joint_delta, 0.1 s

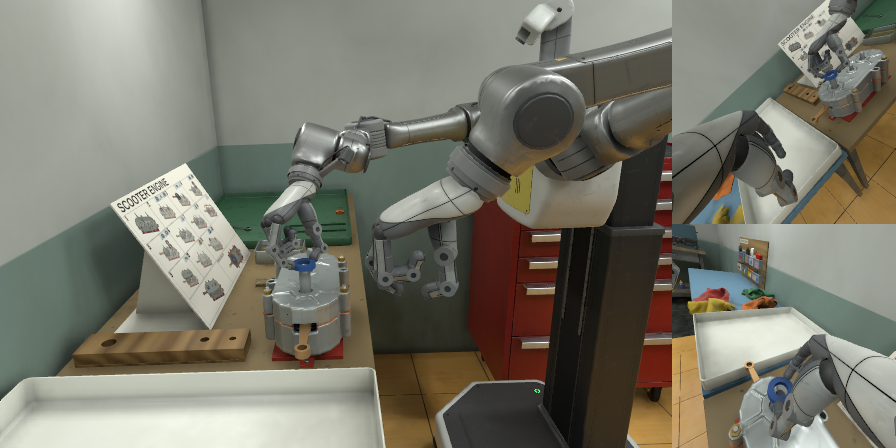R joints 89 4 -69 75 66 -54 60, 599 344 941, -23 29 -93, 77 64 0, 21, tips 15 23 122, 17 74 124, 7 48 72, -11 45 64. L joints 59 126 -67 116 121 -41 -14, 449 599 1002, 0 0 -100, -97 25 0, 9, tips 17 -32 122, 18 -69 123, 7 -47 80, -10 -44 71. Torso joints 615. Base. Camera 526 1091 1243, 2 -96 -30, -100 -1 -4

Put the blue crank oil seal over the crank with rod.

R492500485495506517500485t500504499i500497499m500500500r500500500 L500500499500500501500501t500500500i500500500m499500500r500500499 B500500500
